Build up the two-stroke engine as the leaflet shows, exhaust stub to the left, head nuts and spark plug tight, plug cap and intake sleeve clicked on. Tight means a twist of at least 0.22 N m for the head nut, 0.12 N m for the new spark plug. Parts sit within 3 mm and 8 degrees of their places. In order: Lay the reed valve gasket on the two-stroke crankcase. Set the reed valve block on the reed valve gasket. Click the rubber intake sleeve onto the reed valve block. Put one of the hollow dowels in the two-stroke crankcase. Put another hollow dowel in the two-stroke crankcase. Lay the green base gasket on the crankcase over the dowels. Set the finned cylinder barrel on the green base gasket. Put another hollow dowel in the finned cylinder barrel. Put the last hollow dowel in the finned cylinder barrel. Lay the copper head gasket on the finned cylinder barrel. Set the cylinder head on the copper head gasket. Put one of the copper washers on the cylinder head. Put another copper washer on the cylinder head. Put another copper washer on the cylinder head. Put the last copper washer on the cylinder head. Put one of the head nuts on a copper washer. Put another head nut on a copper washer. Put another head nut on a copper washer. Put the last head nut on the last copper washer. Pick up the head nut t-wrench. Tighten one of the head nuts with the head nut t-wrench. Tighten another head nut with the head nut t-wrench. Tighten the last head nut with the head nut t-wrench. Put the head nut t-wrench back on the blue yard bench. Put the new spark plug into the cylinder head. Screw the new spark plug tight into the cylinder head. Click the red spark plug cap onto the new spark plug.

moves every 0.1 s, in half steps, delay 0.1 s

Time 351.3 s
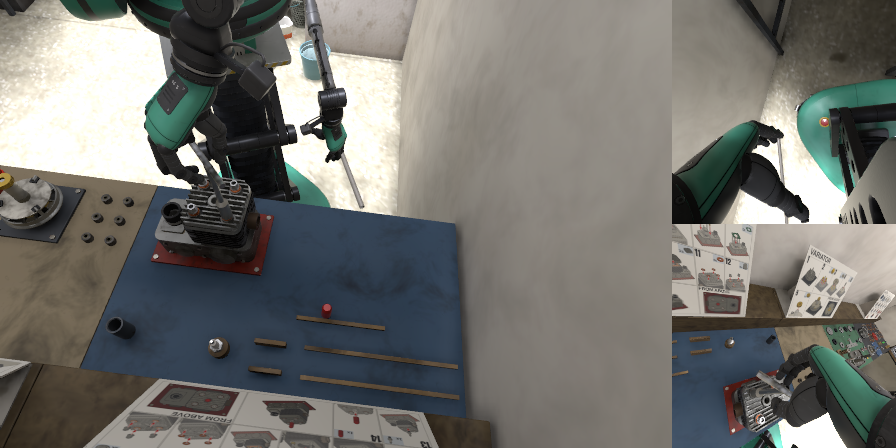C561 R458606328512599509420515442024t515527624i524566626m507566625r490540566l479539560e390543356 L497723443456576548439436546096t515512623i521394624m504394625r487393622l472396602e485633505

Rt500501501i500496500m500497500
Rt500503501i500494500m500495500
Rt500504500i500494500m500495500
Rt500506500i500494500m500495500
Rt500506500i500494500m500495500
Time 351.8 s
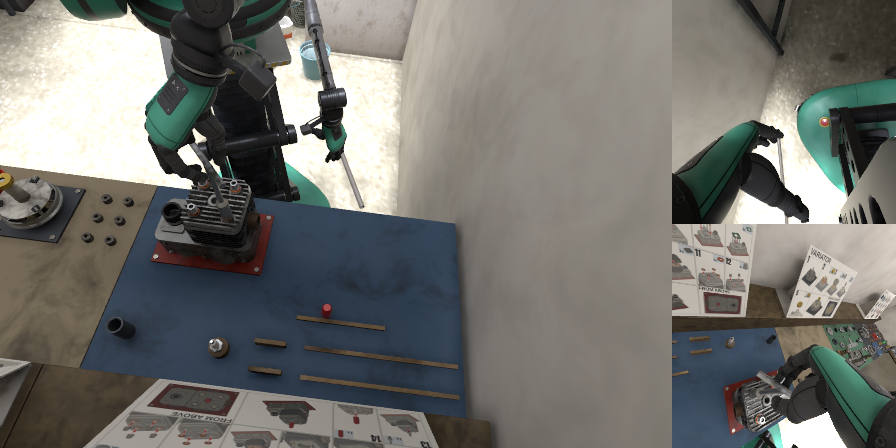C561 R458606328512599509420515442014t515531624i524560626m507561626r490540566l479539560e390543356 L497723443456576548439436546096t515512623i521394624m504394625r487393622l472396602e485633505

Ri500494500m500494500
Rt500505500i500493500m500494500
Rt500506500m500494500
Rt500504499i499498499m500498499
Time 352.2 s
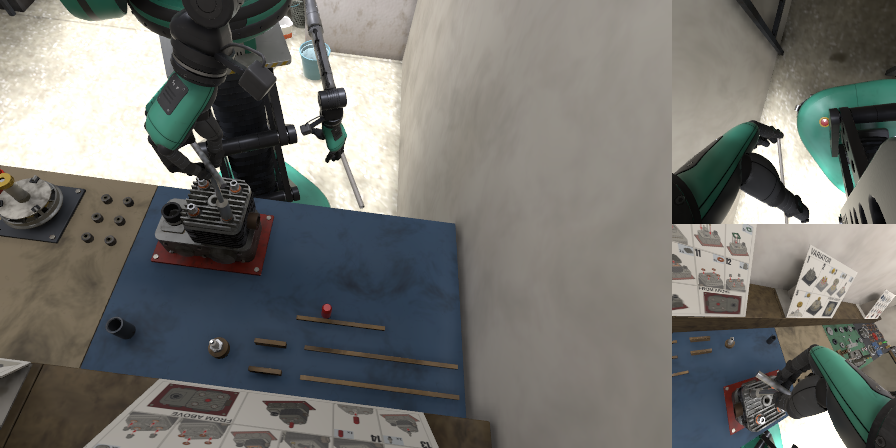C561 R458606328512599509420515442004t515535625i525553626m507555626r490540566l479539560e390543356 L497723443456576548439436546096t515512623i521394624m504394625r487393622l472396602e485633505

Rt501508497i498497498m499497498r500500498l500500498
Ri499498498r500500497
Rt500506498l500500497
Rt500504498i500499499m500497498r500500497
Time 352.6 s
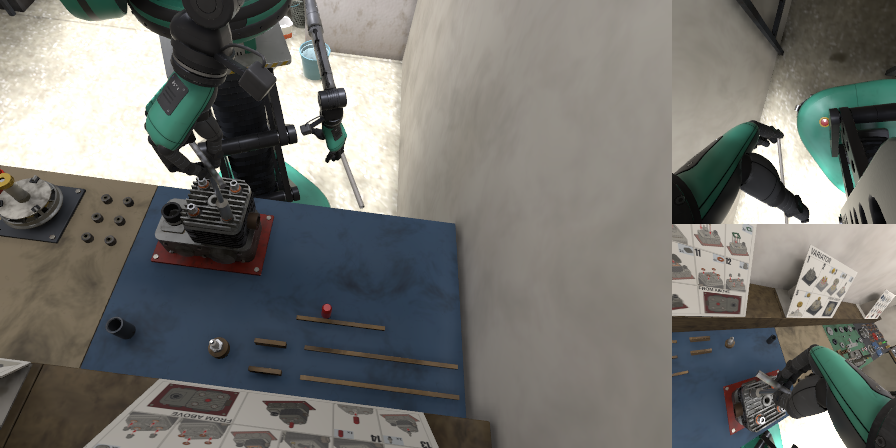C561 R458606328512599509420515442002t515537624i524553625m506555626r490540563l479539557e390544356 L497723443456576548439436546096t515512623i521394624m504394625r487393622l472396602e485633505

Rt500504499r500500497l500500498
Rl500501498
R500496500r499501498
R500484500
R500470500500498500500
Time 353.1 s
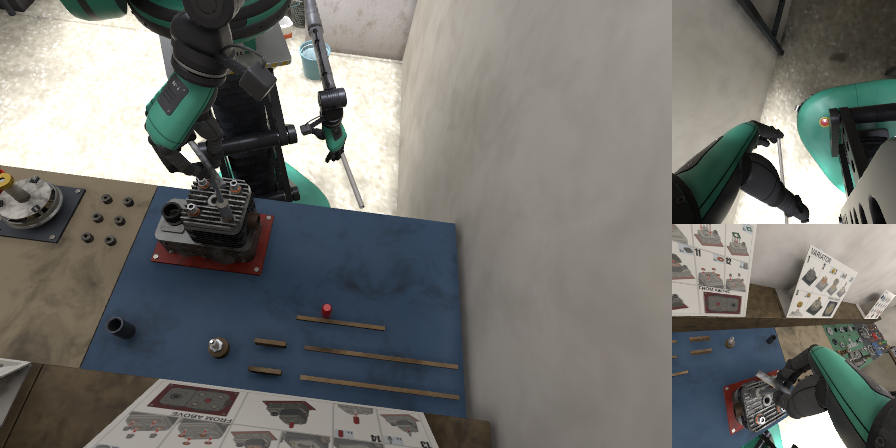C561 R458606328512599509420515442003t515536624i524553625m506556625r490541560l479540555e390543356 L497723443456576548439436546096t515512623i521394624m504394625r487393622l472396602e485633505

R500460500500490500500
R498456502500484500500t499505498m500496498r500501499l500501499e490482513
R498462504500480500500t499506498i499498500m500495498
R497476506500476500500r500501498l500501498
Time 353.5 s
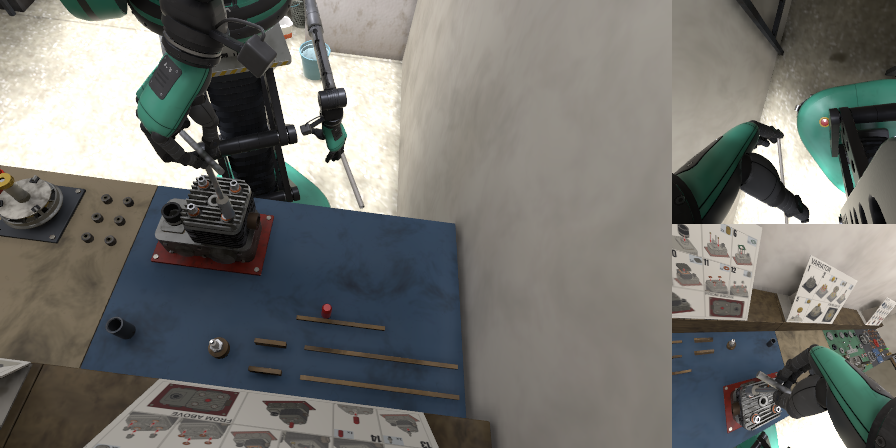C561 R458598329511599510425515435002t515537624i524553625m506555625r490542560l478541554e388540358 L497723443456576548439436546096t515512623i521394624m504394625r487393622l472396602e485633505

R495490507500472498500
R491498509500468498500t499506498i500497499
R490500513500464500500
R490498513498462500500
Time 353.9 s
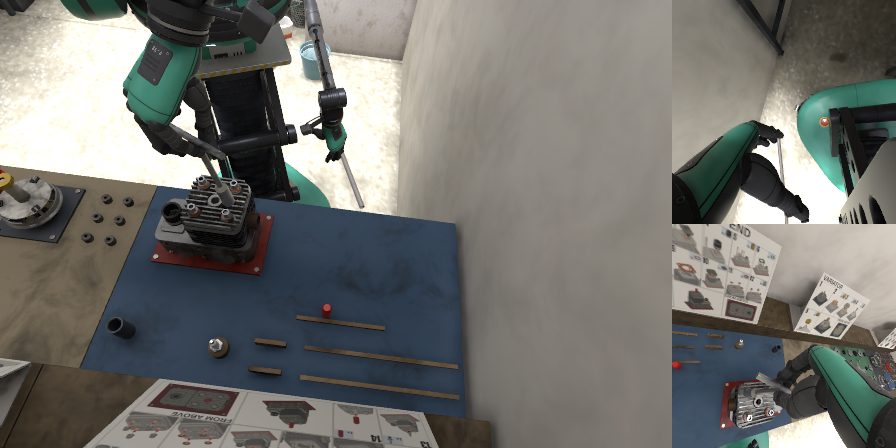C561 R456596330510599512441516421002t515537624i524552625m507555625r490542558l478541553e382541358 L497723443456576548439436546096t515512623i521394624m504394625r487393622l472396602e485633505

R490498513500462500500
R490500513500462498500e463504507
R492500513500462498500
R490500513500462500500i499499500r500500499
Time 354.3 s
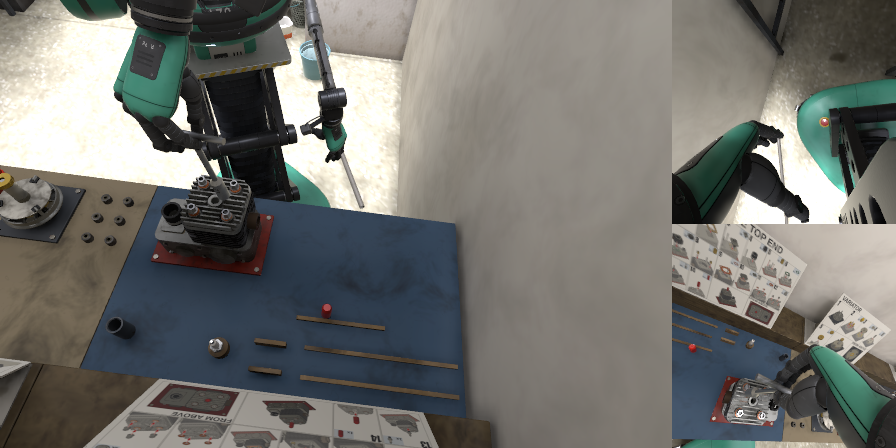C561 R454596333506599514466515407002t515537624i524552625m507555625r490542558l478541553e374542359 L497723443456576548439436546096t515512623i521394624m504394625r487393622l472396602e485633505

R490498513500462500500
R490500513500464498500
R492500513500464498500
R492500513500462498500
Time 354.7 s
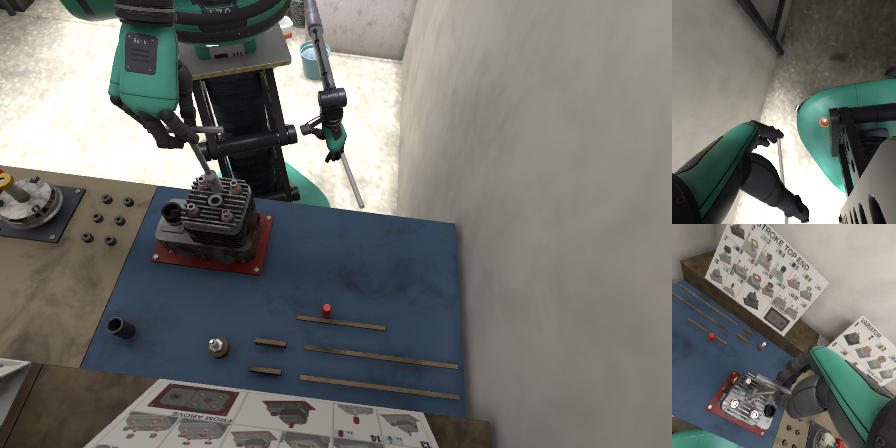C561 R452597336503599515493515401002t515537624i523553626m507555625r490542557l478541552e366546360 L497723443456576548439436546096t515512623i521394624m504394625r487393622l472396602e485633505

R492500513500462500500
R490498513500462500500e467514508
R490498513500462498500e467514510
R490500513500462498500
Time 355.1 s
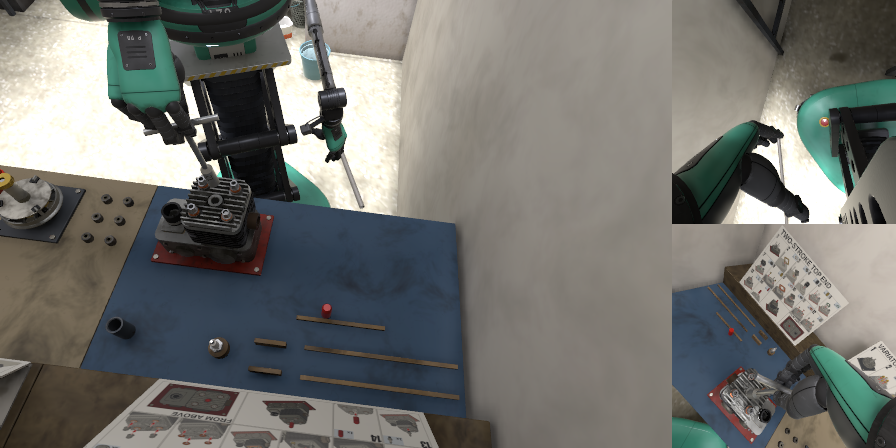C561 R450597339498599515521515403002t515537624i523553626m507555625r490542557l478541552e359549361 L497723443456576548439436546096t515512623i521394624m504394625r487393622l472396602e485633505

R492500515500462500500
R492500513500464500500
R492500513500464498500
R490500513502462498500
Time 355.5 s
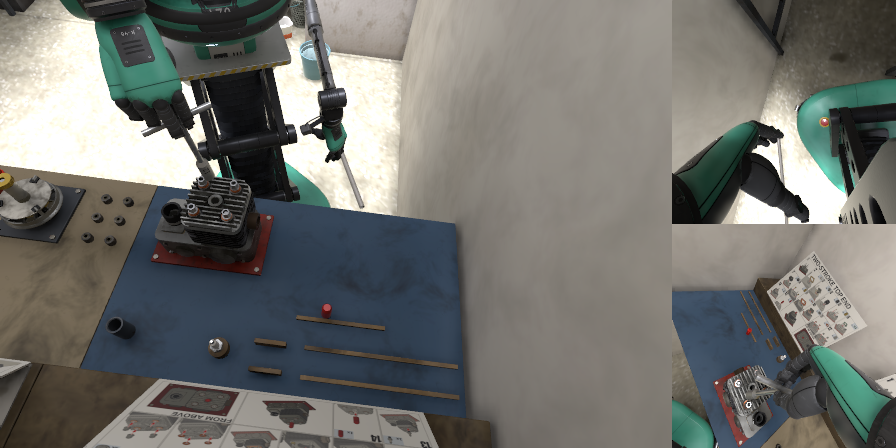C561 R448597341495599514547515413002t515537624i523553626m507555625r490542557l478541552e353554362 L497723443456576548439436546096t515512623i521394624m504394625r487393622l472396602e485633505

R490498513500462500500
R492498515500462500500
R492500513500466498500
R493500511500470498500e483510510
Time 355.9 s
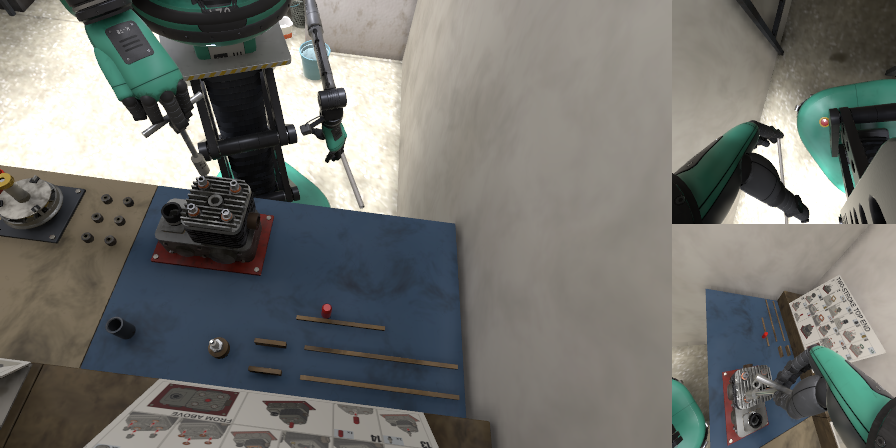C561 R446597344491599511569514429002t515537624i523553626m507555625r490542557l478541552e348558363 L497723443456576548439436546096t515512623i521394624m504394625r487393622l472396602e485633505

R493500509500476500500
R495500507500480500500
R498506504502486500500
R500512502502490500500
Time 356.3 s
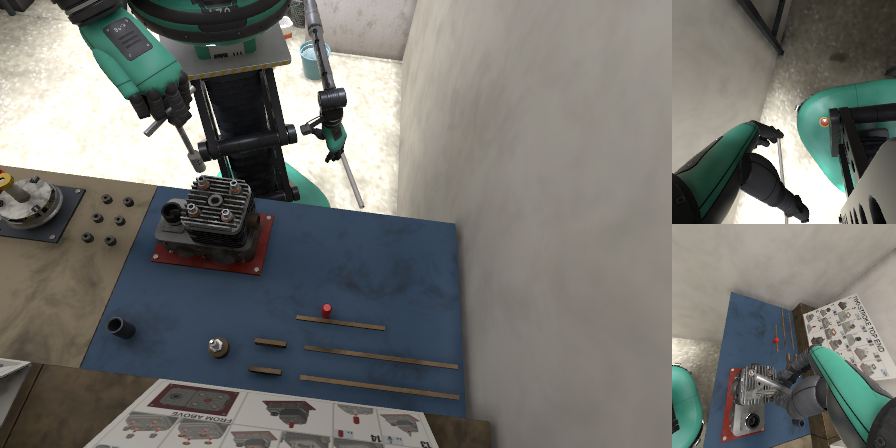C561 R445598346490599510580514442002t515537624i523553626m507555625r490542557l478541552e346560364 L497723443456576548439436546096t515512623i521394624m504394625r487393622l472396602e485633505

hold
hold
hold
Rt498506498i500498499m499495497
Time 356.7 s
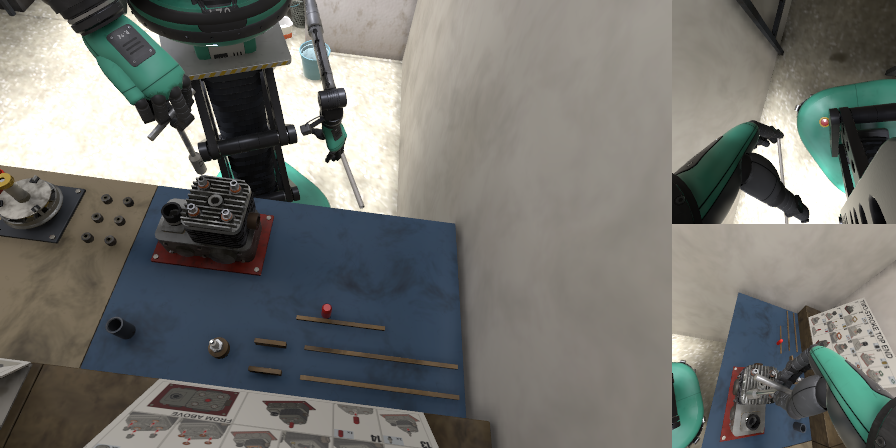C561 R445599346489599510582514444002t515537624i523553626m507555625r490542557l478541552e346561364 L497723443456576548439436546096t515512623i521394624m504394625r487393622l472396602e485633505

hold
hold
hold
hold
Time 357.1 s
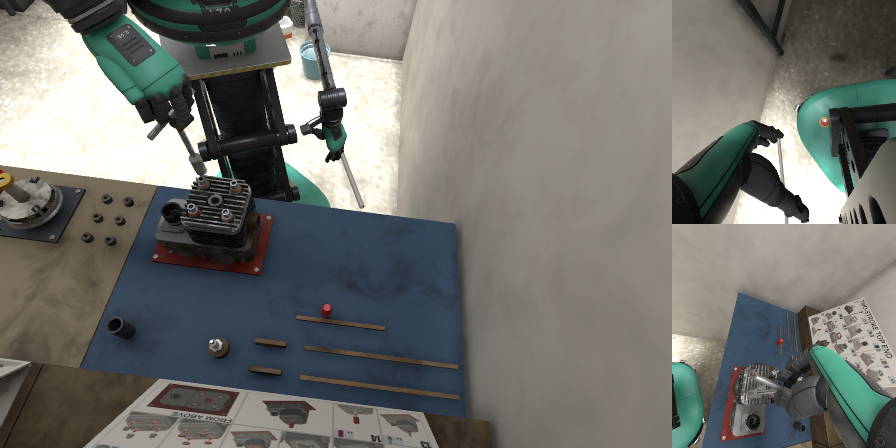C561 R445599346489599510582514444002t514537624i524552625m506555625r490542557l478541552e346561364 L497723443456576548439436546096t515512623i521394624m504394625r487393622l472396602e485633505

hold
hold
hold
hold
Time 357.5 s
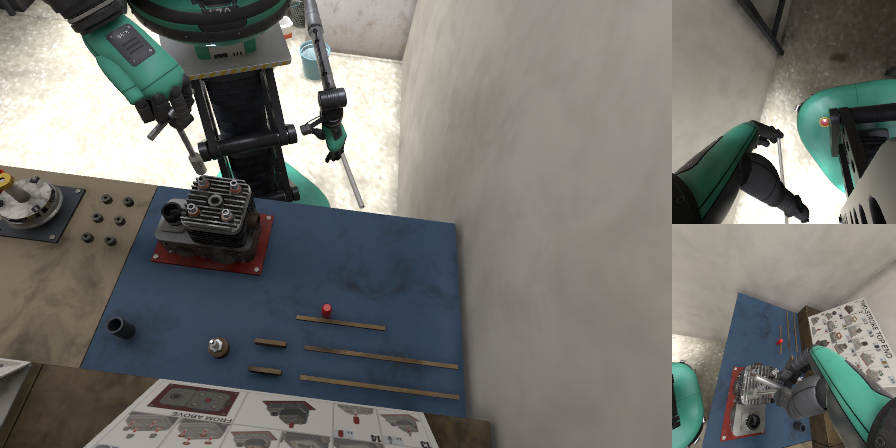C561 R445599346489599510582514444002t514537624i524552625m506555625r490542557l478541552e346561364 L497723443456576548439436546096t515512623i521394624m504394625r487393622l472396602e485633505

hold
R500500500498502500500
R500502500498504500500
R500502500496508501500
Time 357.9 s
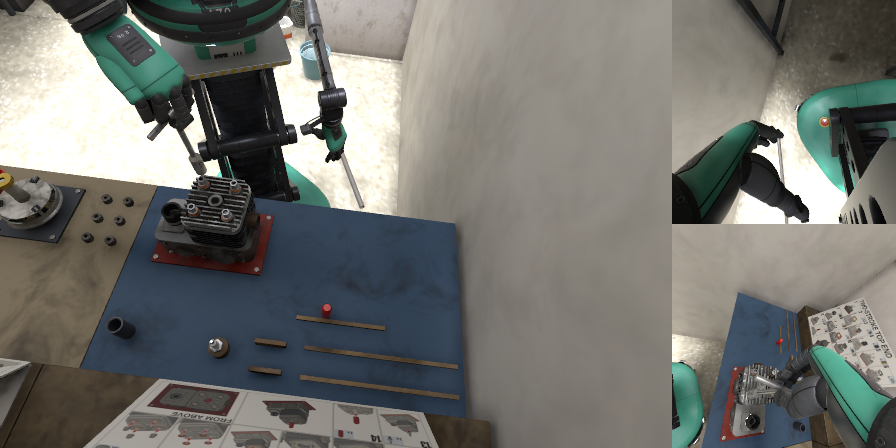C561 R445600346490599509581514443002t514537624i524552625m506555625r490542557l478541552e346561364 L497723443456576548439436546096t515512623i521394624m504394625r487393622l472396602e485633505

R498502500494512501500
R498502500494514501500
R500502500496514500500
R500502500496510500500
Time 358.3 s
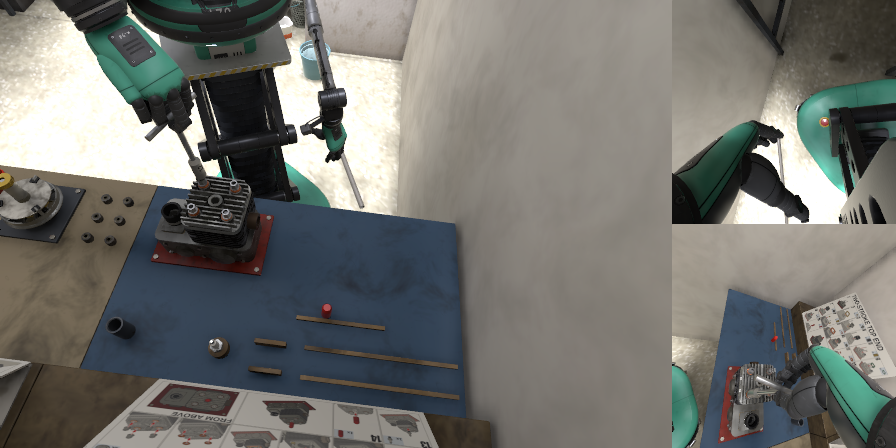C561 R445600346490599507576512436002t514537624i524552625m506555625r490542557l478541552e346560364 L497723443456576548439436546096t515512623i521394624m504394625r487393622l472396602e485633505

R500502500496508501500
hold
hold
hold
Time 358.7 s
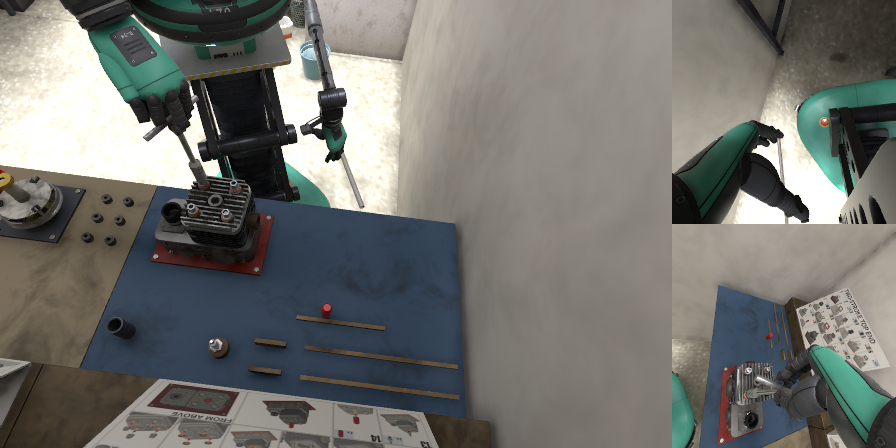C561 R445601345490599505573511432002t514537624i524552625m506555625r490542557l478541552e347559364 L497723443456576548439436546096t515512623i521394624m504394625r487393622l472396602e485633505

hold
hold
hold
hold
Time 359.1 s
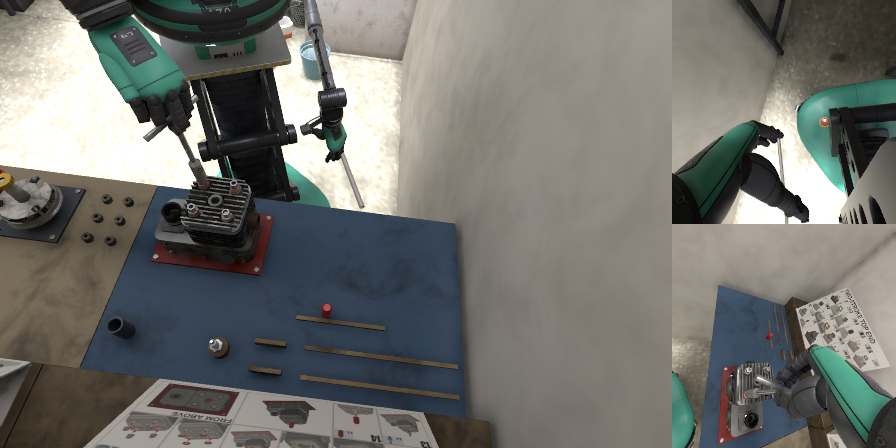C561 R445601345490599505573511432002t514537624i524552625m506555625r490542557l478541552e347559364 L497723443456576548439436546096t515512623i521394624m504394625r487393622l472396602e485633505

hold
hold
hold
hold
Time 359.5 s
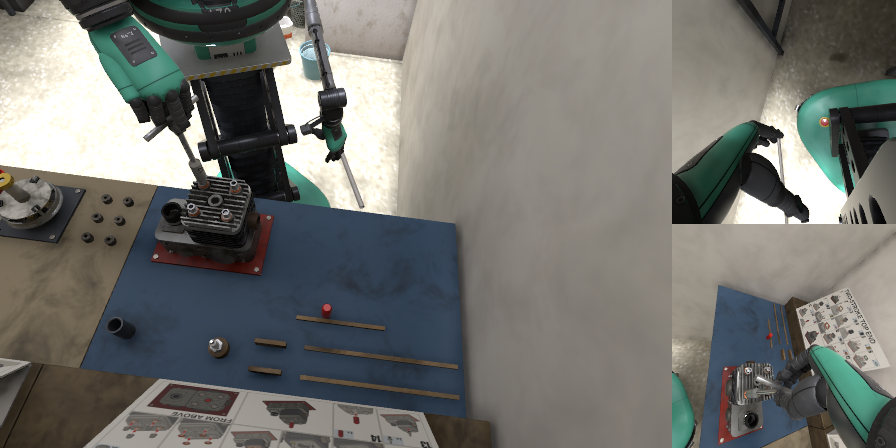C561 R445601345490599505573511432002t514537624i524552625m506555625r490542557l478541552e347559364 L497723443456576548439436546096t515512623i521394624m504394625r487393622l472396602e485633505

hold
R500500500
hold
hold
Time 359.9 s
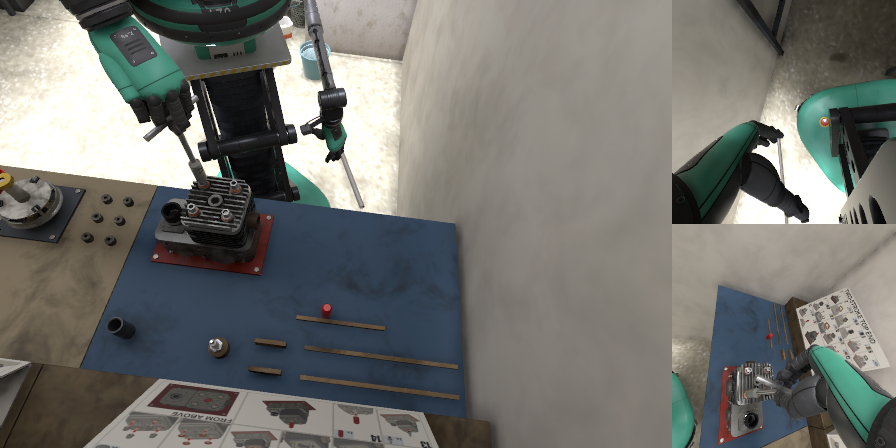C561 R445601345489599505573511432002t514537624i524552625m506555625r490542557l478541552e347559364 L497723443456576548439436546096t515512623i521394624m504394625r487393622l472396602e485633505

R500500500500502500500t500507498i500499500
R500502500
R500502500
R500502500
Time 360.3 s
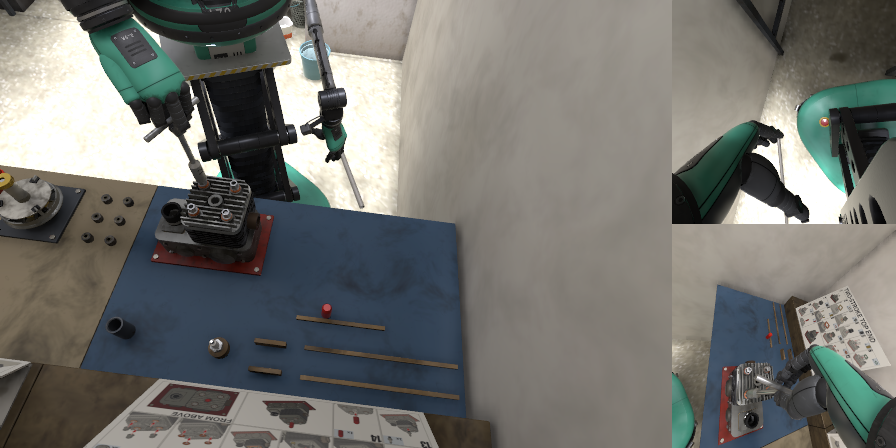C561 R445602345490599505572511432002t514537624i524552626m506555625r490542557l478541552e347560364 L497723443456576548439436546096t515512623i521394624m504394625r487393622l472396602e485633505

R500502500
R500502500
R500502500
R500504500
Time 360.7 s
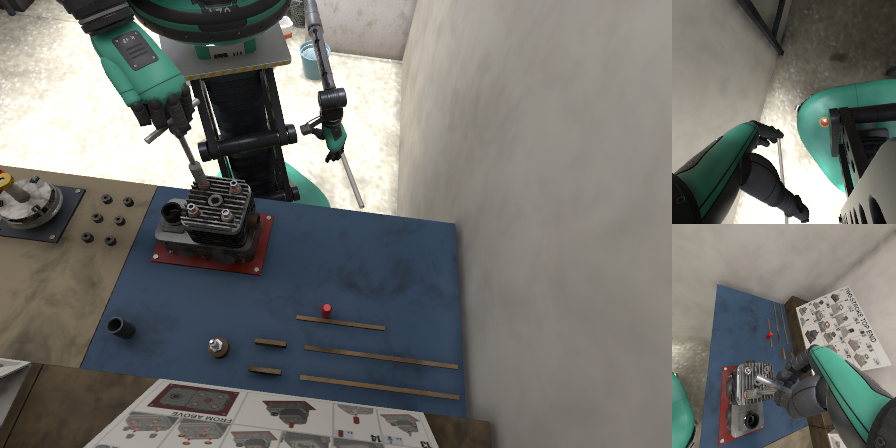C561 R445602345490599505572511432002t514537624i524552626m506555625r490542557l478541552e347560364 L497723443456576548439436546096t515512623i521394624m504394625r487393622l472396602e485633505

R500498500
hold
hold
hold
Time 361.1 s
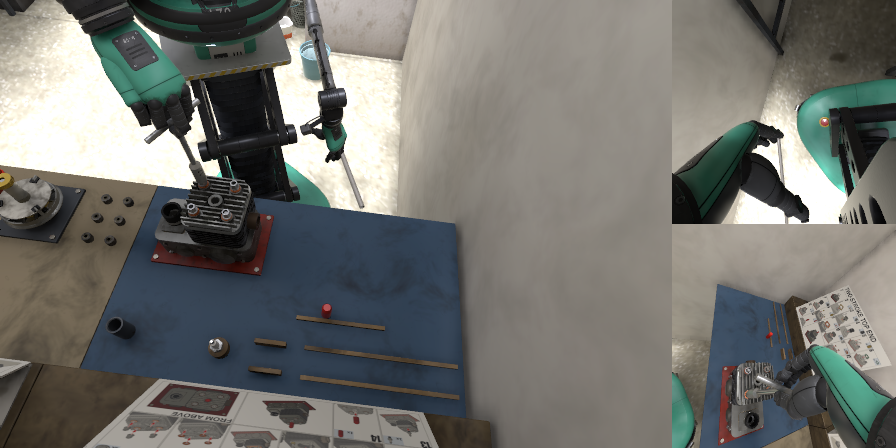C561 R445602345489599505572511432002t514537624i524552626m506555625r490542557l478541552e347560364 L497723443456576548439436546096t515512623i521394624m504394625r487393622l472396602e485633505

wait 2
R500492500
R500488500
hold
R500496502
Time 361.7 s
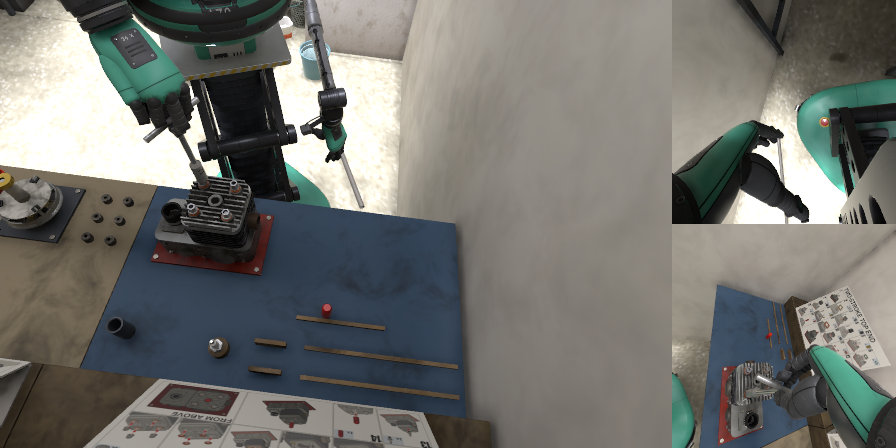C561 R445601345490599505572511432002t514537624i524552626m506555625r490542557l478541552e347559364 L497723443456576548439436546096t515512623i521394624m504394625r487393622l472396602e485633505

hold
hold
hold
hold
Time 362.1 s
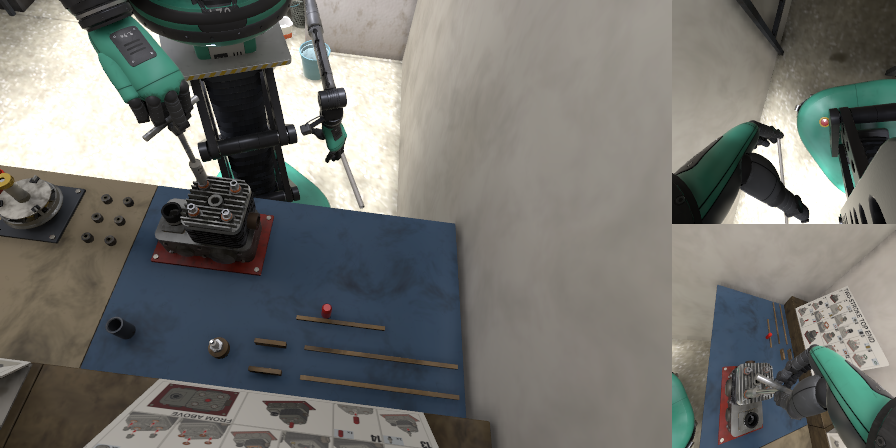C561 R445601345490599505572511432002t514537624i524552626m506555625r490542557l478541552e347559364 L497723443456576548439436546096t515512623i521394624m504394625r487393622l472396602e485633505

hold
hold
hold
hold
hold
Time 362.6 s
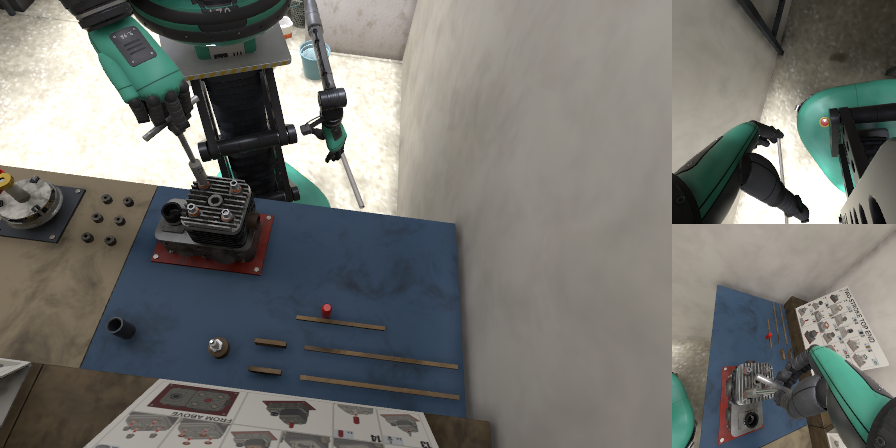C561 R445601345490599505572511432002t514537624i524552626m506555625r490542557l478541552e347559364 L497723443456576548439436546096t515512623i521394624m504394625r487393622l472396602e485633505

hold
R500498500500498500500
R498500500
R498500500500498500500
R498500500500498500500
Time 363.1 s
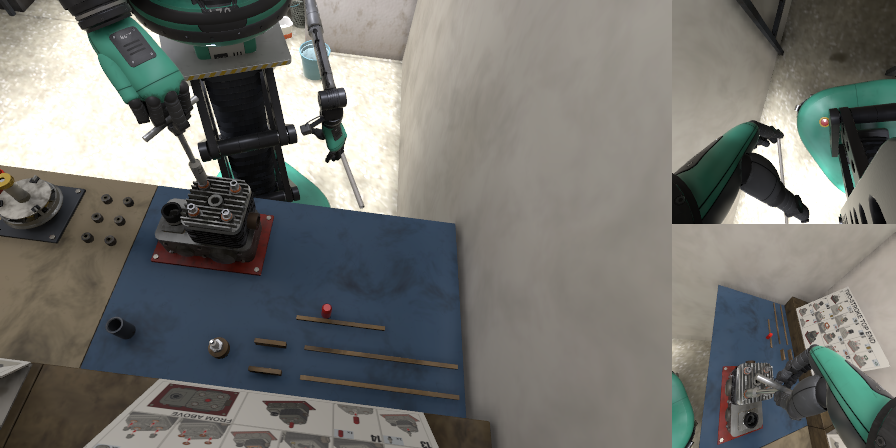C561 R444601345489599505573511433002t514537624i524552626m506555625r490542557l478541552e346560364 L497723443456576548439436546096t515512623i521394624m504394625r487393622l472396602e485633505

R498500500500498500500
R500500500500498500500
R500502500
R500502500
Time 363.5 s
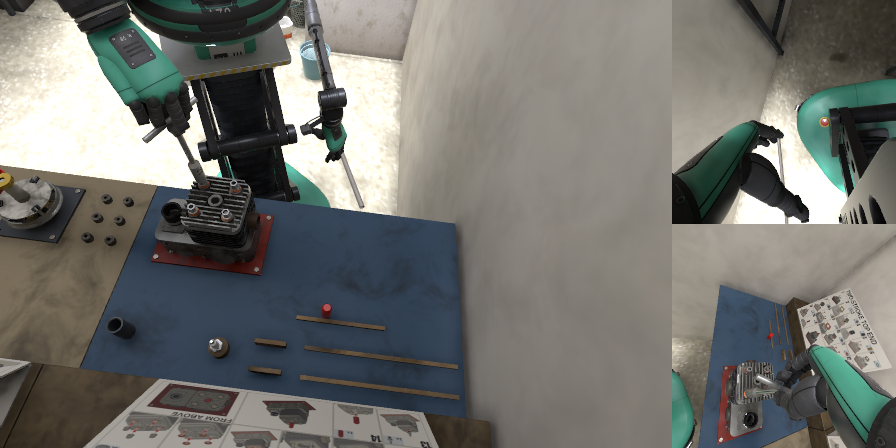C561 R444602345489599505574511434002t514537624i524552626m506555625r490542557l478541552e346560364 L497723443456576548439436546096t515512623i521394624m504394625r487393622l472396602e485633505

R500502500
R500502500
R500502500
R500502500
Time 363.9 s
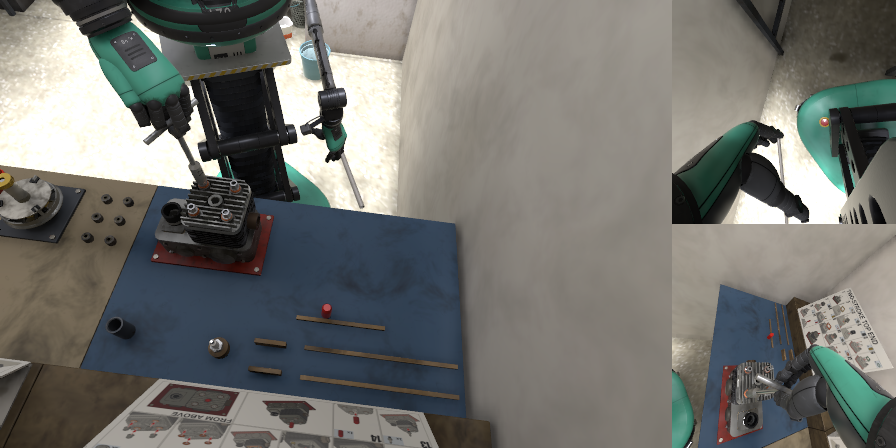C561 R444603345489599505574511434002t514537624i524552626m506555625r490542557l478541552e346561364 L497723443456576548439436546096t515512623i521394624m504394625r487393622l472396602e485633505

R500502500
R500504502
R500506502t500507498m500496499
R500506500
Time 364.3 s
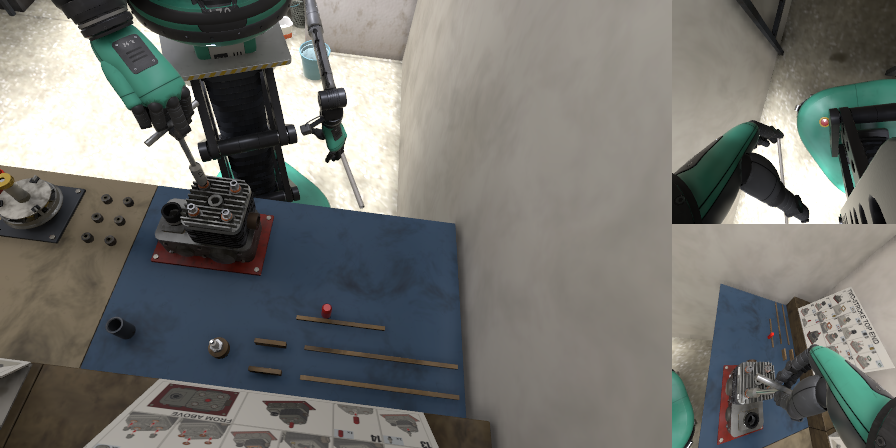C561 R444604345489599505574511434002t514537624i524552626m506555625r490542557l478541552e346561364 L497723443456576548439436546096t515512623i521394624m504394625r487393622l472396602e485633505

R500506500
R500506500
R500504500
R500504500
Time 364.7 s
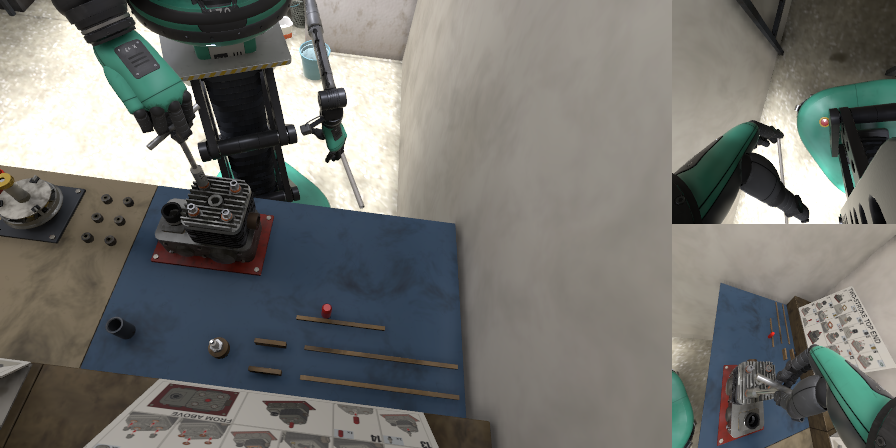C561 R444605345489599505574511434002t514537624i524552626m506555625r490542557l478541552e346562364 L497723443456576548439436546096t515512623i521394624m504394625r487393622l472396602e485633505

R500498500
hold
hold
hold
